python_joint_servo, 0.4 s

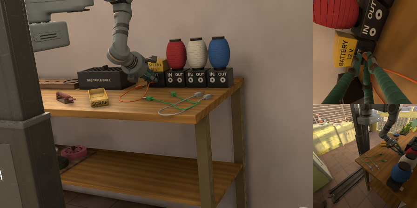R joints 47 -50 87 119 34 -103 -117, 640 -98 831, 86 1 -51, -25 -87 -43, 19. Torso joints 852. Base. Camera -820 -916 1127, 85 47 -24, 46 -88 -10
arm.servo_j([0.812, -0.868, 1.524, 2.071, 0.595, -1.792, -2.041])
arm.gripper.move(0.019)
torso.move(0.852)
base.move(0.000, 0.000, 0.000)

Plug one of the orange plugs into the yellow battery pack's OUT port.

arm.servo_j([0.820, -0.878, 1.537, 2.064, 0.610, -1.821, -2.024])
arm.gripper.move(0.033)
